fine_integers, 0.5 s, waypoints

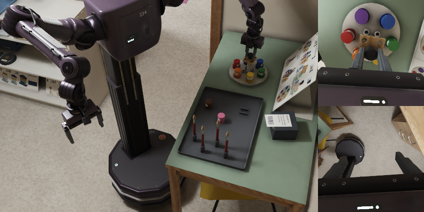R 425 -419 429, 0 0 -100, 0 -100 0, 110. L 255 598 134, 0 0 -100, 90 44 0, 28. Base. Camera 1311 -625 1447, -59 35 -73, 57 82 -8
42472,-41913,42914,-31411,-15,25,11000,25455,59829,13440,-16667,-26572,-33,2826,0,0,0

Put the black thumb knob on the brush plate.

42434,-41842,42951,-31411,-14,7,11000,25374,59916,13378,-16716,-26551,-13,4326,-1,-4,-1
